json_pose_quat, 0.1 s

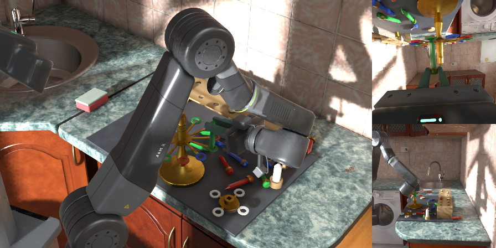R 456 -120 212, 34 92 -18, -94 35 -1, 20. Base. Camera -538 -454 996, 74 30 -60, 38 -92 0
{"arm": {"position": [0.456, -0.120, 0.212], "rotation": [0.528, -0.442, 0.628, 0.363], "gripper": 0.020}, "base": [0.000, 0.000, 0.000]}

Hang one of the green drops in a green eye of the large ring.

{"arm": {"position": [0.455, -0.121, 0.187], "rotation": [0.527, -0.442, 0.628, 0.364], "gripper": 0.000}}
